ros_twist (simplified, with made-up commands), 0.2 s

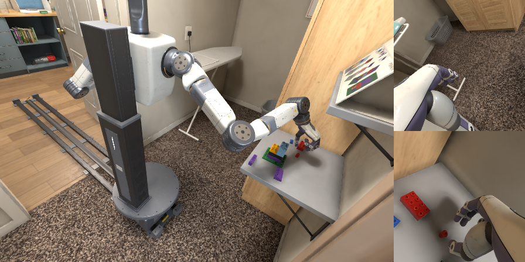R 295 -758 74, 0 1 -100, 16 -99 -1, 34, tips 15 22 124, 23 72 125, 6 71 125, -10 40 66, -22 39 60. L 320 300 -10, 0 0 -100, -77 64 0, 96, tips 15 12 123, 21 -106 124, 4 -106 125, -13 -107 122, -28 -104 102. Camera -552 -631 610, 71 37 -60, 53 -85 10

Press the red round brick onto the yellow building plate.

right_twist: {linear: {x: 0.007, y: -0.010, z: -0.106}, angular: {x: -0.02, y: 0.01, z: 0.14}}
right_gripper: {position: 0.035}
right_thumb: {thumb_x: 0.000, thumb_y: 0.000, thumb_z: 0.000}
right_index: {index_x: 0.000, index_y: 0.000, index_z: 0.000}
right_middle: {middle_x: 0.000, middle_y: 0.000, middle_z: 0.000}
right_ring: {ring_x: 0.000, ring_y: 0.000, ring_z: 0.000}
right_little: {little_x: 0.000, little_y: 0.000, little_z: 0.000}
left_twist: {linear: {x: 0.000, y: 0.000, z: 0.000}, angular: {x: 0.00, y: 0.00, z: 0.00}}
left_gripper: {position: 0.096}
left_thumb: {thumb_x: 0.000, thumb_y: 0.000, thumb_z: 0.000}
left_index: {index_x: 0.000, index_y: 0.000, index_z: 0.000}
left_middle: {middle_x: 0.000, middle_y: 0.000, middle_z: 0.000}
left_ring: {ring_x: 0.000, ring_y: 0.000, ring_z: 0.000}
left_little: {little_x: 0.000, little_y: 0.000, little_z: 0.000}
